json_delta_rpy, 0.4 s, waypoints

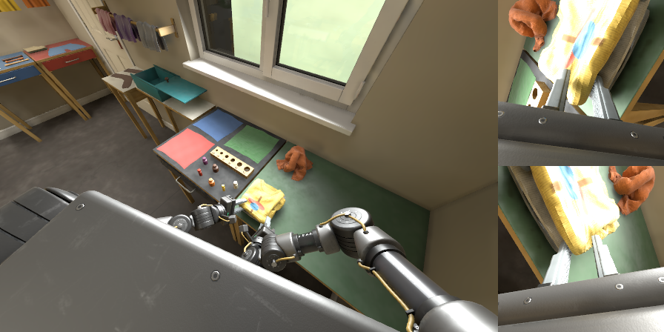R 364 51 72, 85 5 -53, 51 -37 78, 30. L 403 172 70, 72 -47 -52, -60 -5 -80, 30. Base. Head 22 53. Camera 119 28 787, 56 23 -80, 38 -93 0

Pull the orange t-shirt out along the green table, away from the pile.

{"right": {"position": {"x": -47.3, "y": 12.8, "z": 18.6}}, "left": {"position": {"x": -47.4, "y": 12.2, "z": 19.2}, "rotation": {"roll": 0.1, "pitch": 0.0, "yaw": 0.1}}, "head": {"pan": -0.1, "tilt": 0.0}}
